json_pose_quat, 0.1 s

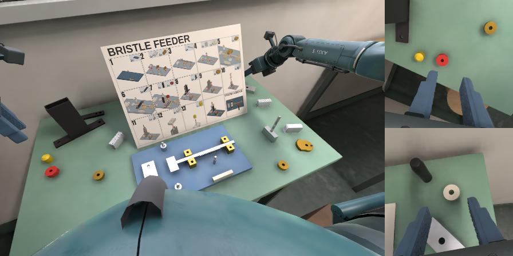R 680 -390 862, 60 18 -78, 29 -96 0, 48. L 399 299 983, 0 0 -100, -90 -43 0, 30. Base. Head -12 50. Camera 105 -16 1257, 63 -13 -77, -21 -98 0
{"right": {"position": [0.680, -0.390, 0.862], "rotation": [0.049, -0.933, -0.135, -0.330], "gripper": 0.048}, "left": {"position": [0.399, 0.299, 0.983], "rotation": [0.000, -0.845, 0.534, 0.002], "gripper": 0.030}, "base": [0.000, 0.000, 0.000], "head": [-0.210, 0.871]}

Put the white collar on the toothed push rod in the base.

{"right": {"position": [0.713, -0.383, 0.837], "rotation": [0.046, -0.922, -0.112, -0.367]}}
